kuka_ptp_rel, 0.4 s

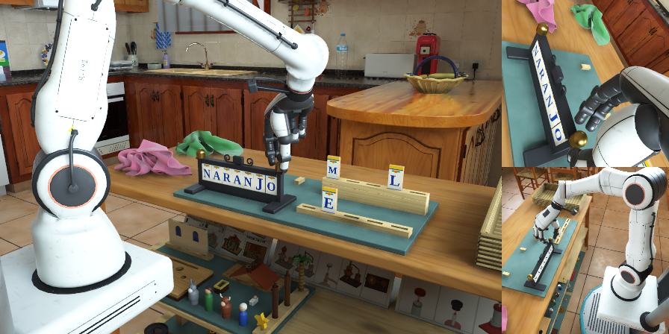R joints 31 8 110 23 70 -119, 544 -136 132, 2 -1 -100, 69 72 0, 37, tips 21 37 177, 34 96 178, 9 96 178, -14 57 94, -30 56 85. Torso joints 395. Camera -351 -650 425, 79 54 -29, 56 -83 -1

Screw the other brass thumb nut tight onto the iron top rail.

PTP_REL {A1 -3.76, A2 14.64, A3 -20.02, A4 -25.16, A5 34.62, A6 -41.53}
GRIP(37.3)
